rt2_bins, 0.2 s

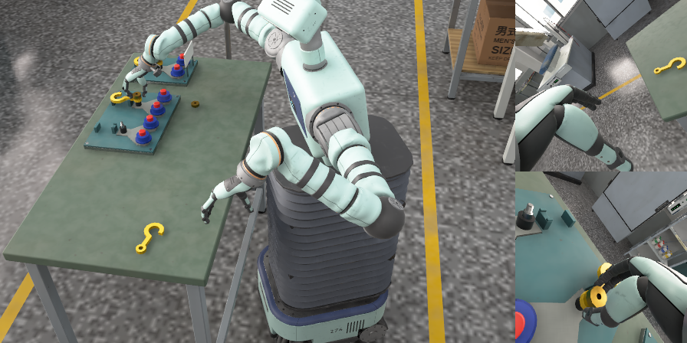R 571 -444 865, -1 0 -100, 98 -19 -1, 32, tips 12 17 104, 18 61 105, 3 62 105. L 392 427 1088, 0 0 -100, -100 0 0, 81, tips 13 10 103, 18 -89 104, 3 -89 105. Base. Camera 508 1342 2022, -15 -73 -66, -98 22 -2

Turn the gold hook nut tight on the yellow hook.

0 128 128 128 126 128 204 154 128 128 128 128 128 128 128 128 128 128 128 128 128 128 128 0 128 128 128 128 128 128 128 128 128 128 128 128
